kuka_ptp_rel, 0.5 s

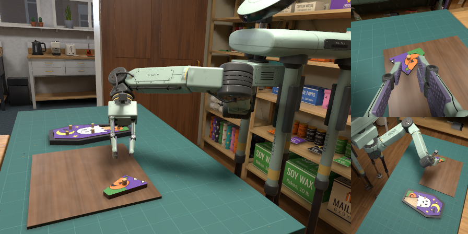R joints -68 113 91 108 109 112 -121, 691 282 92, 2 77 -64, 100 -3 0, 31. Torso joints 582. Base. Camera 710 969 393, -22 -93 -29, -98 22 5

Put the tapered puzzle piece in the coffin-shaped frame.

PTP_REL {A1 0.87, A2 -1.96, A3 4.31, A4 -9.36, A5 1.14, A6 0.56, A7 -0.69}
